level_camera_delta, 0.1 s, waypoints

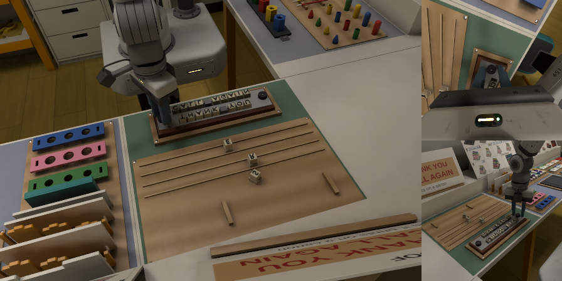R -141 507 523, 0 100 0, -64 1 77, 28. Camera 1349, -5 75 66, 100 6 0

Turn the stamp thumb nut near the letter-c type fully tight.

R500481499500499501500
